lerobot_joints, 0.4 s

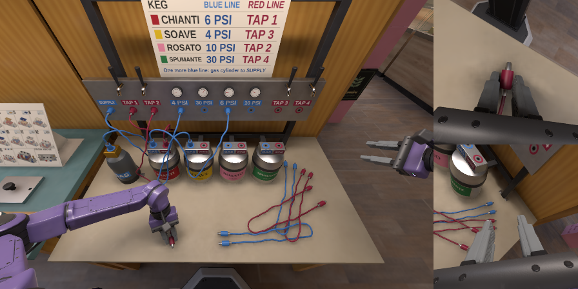R joints 110 113 82 115 90 66 -91, 462 -474 339, 69 33 -64, 71 -44 55, 38. L joints 52 58 91 114 60 91 -133, 287 179 18, -45 -17 -88, -36 93 0, 23. Torso joints 763. Base. Head 1 48. Camera 129 1 738, 67 1 -74, 1 -100 0
{"right_j1.pos": 109.6, "right_j2.pos": 113.3, "right_j3.pos": 81.6, "right_j4.pos": 115.1, "right_j5.pos": 90.4, "right_j6.pos": 65.9, "right_j7.pos": -90.9, "right_grip.pos": 40, "left_j1.pos": 51.8, "left_j2.pos": 57.9, "left_j3.pos": 90.9, "left_j4.pos": 113.8, "left_j5.pos": 59.8, "left_j6.pos": 91.1, "left_j7.pos": -133.3, "left_grip.pos": 25, "t1.pos": 763.3, "forward.pos": 0.0, "left.pos": 0.0, "turn_left.pos": 0.0, "pan.pos": 0.6, "tilt.pos": 48.0}

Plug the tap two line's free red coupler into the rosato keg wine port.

{"right_j1.pos": 109.6, "right_j2.pos": 113.3, "right_j3.pos": 81.6, "right_j4.pos": 115.1, "right_j5.pos": 90.4, "right_j6.pos": 65.9, "right_j7.pos": -90.9, "right_grip.pos": 40, "left_j1.pos": 52.5, "left_j2.pos": 58.5, "left_j3.pos": 91.1, "left_j4.pos": 114.9, "left_j5.pos": 60.1, "left_j6.pos": 91.9, "left_j7.pos": -133.2, "left_grip.pos": 0, "t1.pos": 763.4, "forward.pos": 0.0, "left.pos": 0.0, "turn_left.pos": 0.0, "pan.pos": 0.6, "tilt.pos": 48.0}
